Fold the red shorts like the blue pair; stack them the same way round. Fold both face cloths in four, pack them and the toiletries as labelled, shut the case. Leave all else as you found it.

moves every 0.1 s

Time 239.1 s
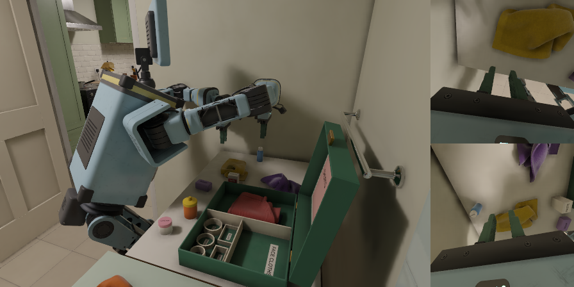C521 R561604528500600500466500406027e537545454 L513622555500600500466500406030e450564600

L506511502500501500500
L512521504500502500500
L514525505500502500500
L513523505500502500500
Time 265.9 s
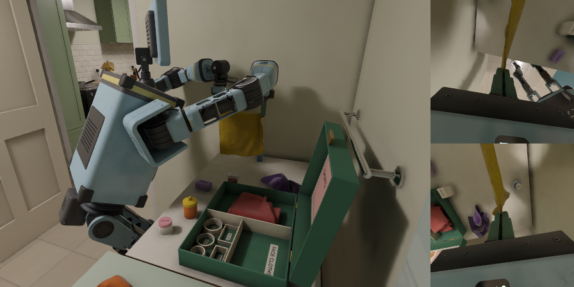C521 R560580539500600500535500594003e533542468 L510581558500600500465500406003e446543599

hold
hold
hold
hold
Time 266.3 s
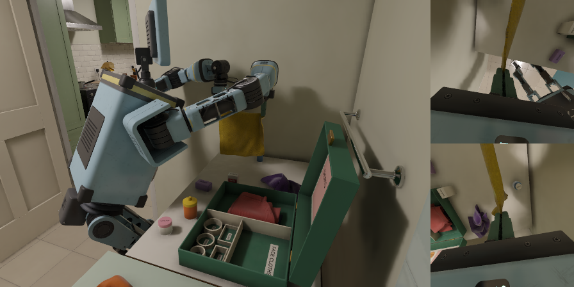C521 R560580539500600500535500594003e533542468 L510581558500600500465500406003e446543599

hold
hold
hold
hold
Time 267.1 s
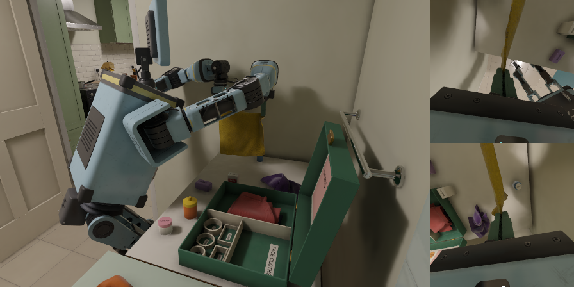C521 R560580539500600500535500594003e533542468 L510581558500600500465500406003e446543599

hold
hold
hold
hold
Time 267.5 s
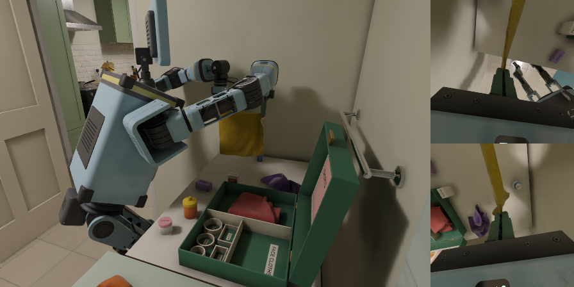C521 R560580539500600500535500594003e533542468 L510581558500600500465500406003e446543599

hold
hold
hold
hold
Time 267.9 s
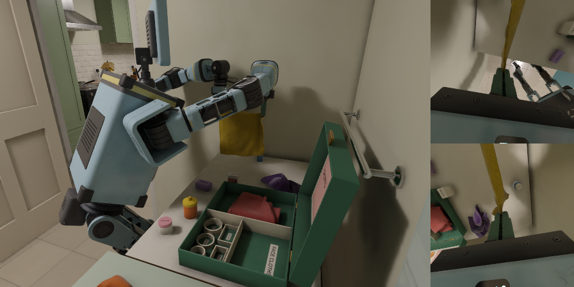C521 R560580539500600500535500594003e533542468 L510581558500600500465500406003e446543599

hold
hold
hold
R498509494 L497508494
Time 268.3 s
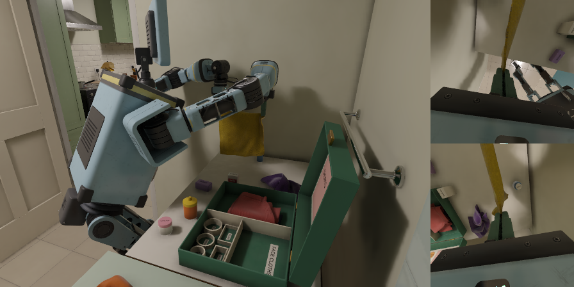C521 R560581539500600500535500594003e533542468 L509581557500600500465500406003e446543599

R495517488 L495517488
R495519484e507505477 L495519485
R495516483 L495516484
R493514483 L493514483
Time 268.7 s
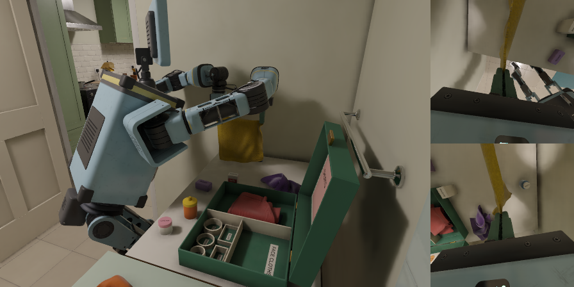C521 R558589532500600500535500594003e536544459 L507589551500600500465500406003e447546599

R493512483 L493512483
R493511482 L493511482
R493510481 L493510481
R493510481 L493510481
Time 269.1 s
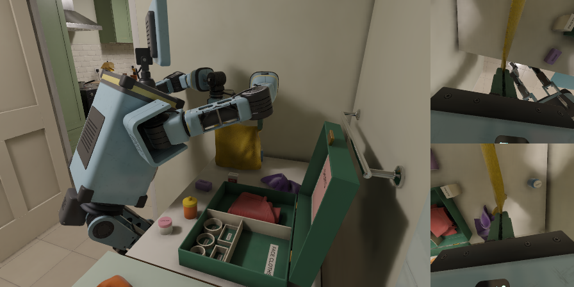C521 R555593524500600500535500594003e538546449 L504593543500600500465500406003e449548597

R493511482 L493511481
R493513482 L493513482
R493516482 L494516482
R493518483 L494518483
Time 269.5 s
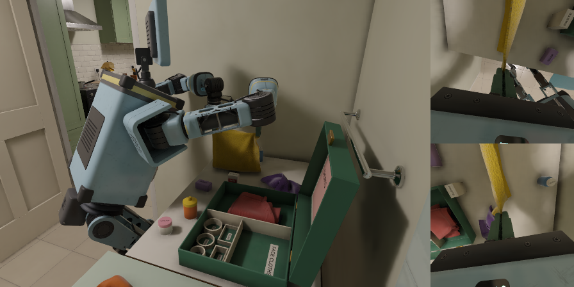C521 R552600516500600500535500594003e539549440 L501600535500600500465500406003e452550595

R493520483 L493520483
R494520484 L494520484e506505493
R494519485e499506483 L495519485
R494517485e499505486 L494517485
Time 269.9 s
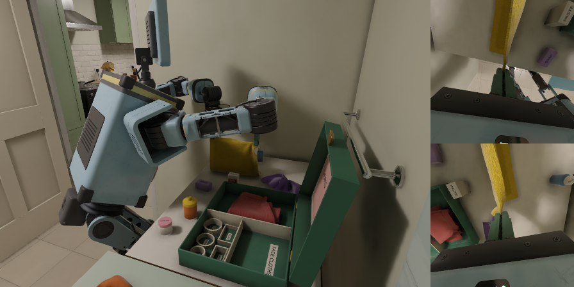C521 R550608509501600500535500594003e539553432 L499608528500600500465500406003e454553592

R495516486e499506487 L494516486
R495517487e499508488 L495516487
R495516488e499508488 L496516487
R495514488e498506488 L496515488
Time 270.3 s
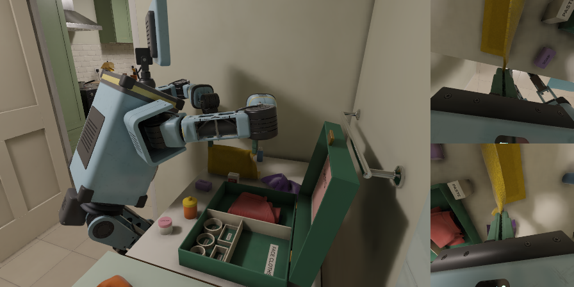C521 R547615503500600500535500594003e538556426 L496615522500600500465500406003e457556589

R496513488e498504489 L496514489
R496514489 L495514489
R496512491 L497511490
R497508494 L498507494
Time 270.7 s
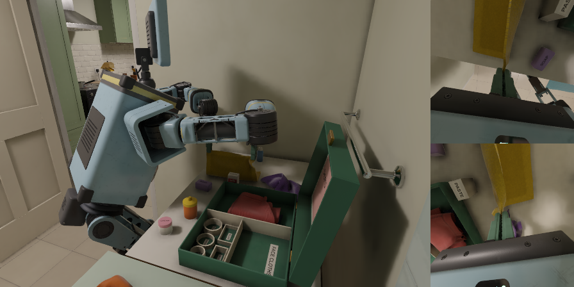C521 R546621499500600500535500594003e537558422 L495621517500600500465500406003e459559586

hold
hold
hold
hold
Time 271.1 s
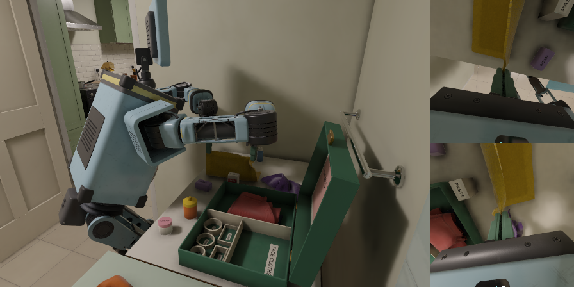C521 R546621498500600500535500594003e537559421 L495621517500600500465500406003e459559586

hold
hold
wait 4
R505508507495500502500 L503509507495500502500
R510516513489500504500 L506516513489500504500
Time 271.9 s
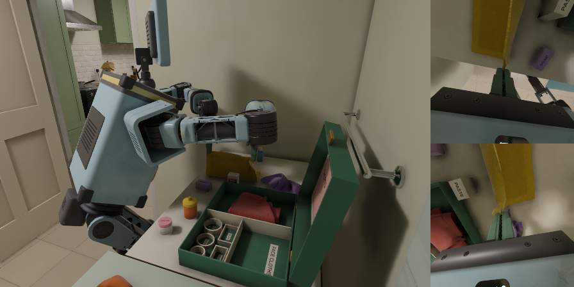C521 R546622499499600498535502594003e538559424 L495622518499600497465497406003e459561588

R511519516486499505500 L507519516487499505500
R510517515487499505500 L506517515487500505500
R507516513489500504500 L504516513488500504500
R506515512490500503500 L504515513490500504500
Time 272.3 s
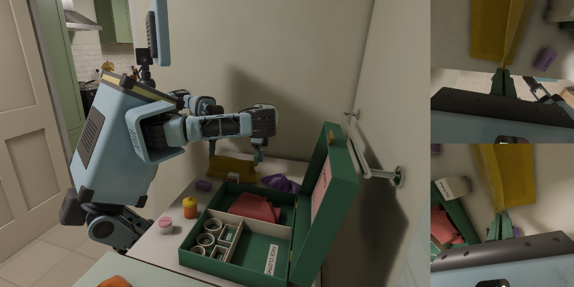C521 R550630506492597478533523591003e541561443 L498630524492597478467476409003e453572597

R506515512490500503500 L504515513490500504500
R506514512490500503500 L504515512490500504500
R505514511489500503500 L504514512490500504500
R505514510490500503500 L503514511490500504500
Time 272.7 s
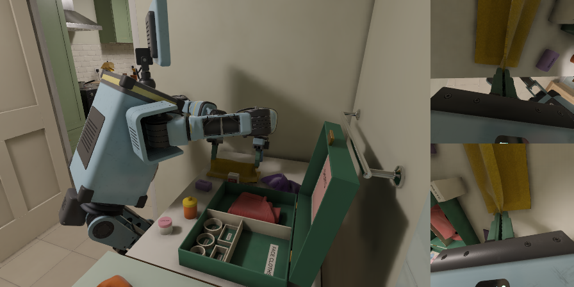C521 R552636511487592464532539586003e540566459 L500636530487592463468461413003e449581601

R505514510491499503500 L503514511491500504500
R506513511491499503500 L503513511491501504500
R506513511491500503500 L503513511491501504500
R505513510491500503500 L503513511492500503500
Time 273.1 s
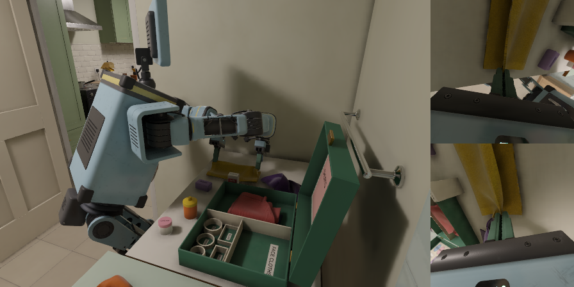C521 R554642516482585451529552580003e535573474 L502642535482585451471448420003e446588602

R505513509491500502500 L502513510492500503500
R505512508492499502500 L502511509492500504500
R504507505495499501500 L501507506
L499502501499501501500
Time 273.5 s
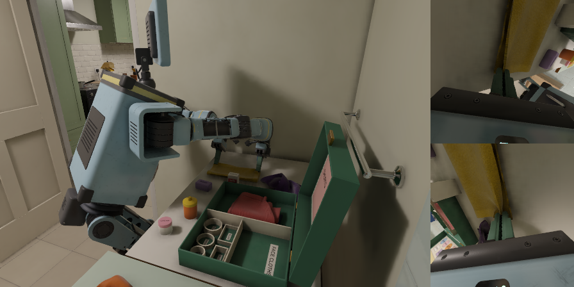C521 R555647520479579442527561574003e527581489 L503647539480579442473439426003e444594602

L499499499
hold
L499500500
R502500499500501500511 L499500500500501501511
